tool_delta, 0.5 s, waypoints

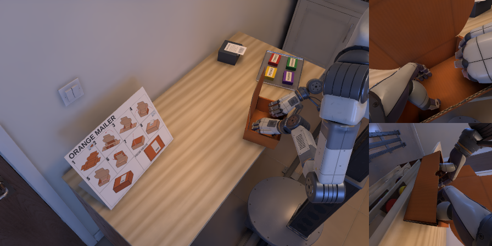R 439 1069 911, -49 81 33, -65 -9 -75, 0, tips 14 48 123, 22 56 126, 3 53 126, -13 51 122, -28 53 110. L 381 1080 807, 6 97 24, 89 5 -45, 67, tips 15 -6 124, 21 -88 125, 4 -89 126, -13 -89 121, -24 -81 110. Base. Camera 1103, 0 78 62, 100 0 0

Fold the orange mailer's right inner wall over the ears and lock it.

R502494503496500500501t501500500i499495498m500497500r500500500 L494497501499504497499t500500500i500500500m500499500l496502501 B500499500
